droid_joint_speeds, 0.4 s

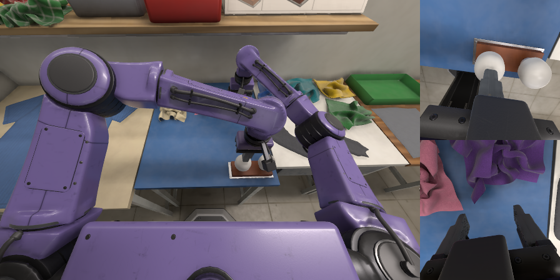R joints 81 17 111 56 -64 -125 81, 639 -133 89, 1 0 -100, -2 -100 0, 75. L joints 120 -3 77 97 -35 -87 117, 333 -124 123, -1 0 -100, -1 -100 0, 0. Torso joints 623. Base. Head 0 57. Camera 120 0 565, 54 0 -84, 0 -100 0

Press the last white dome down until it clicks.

[0.00, 0.00, 0.00, -0.01, 0.00, 0.00, -0.01, 0.20, -0.02, -0.01, -0.03, 0.00, -0.03, 0.03, -0.01, 0.98, -0.001, 0.000, 0.000, 0.000, 0.00, 0.00]
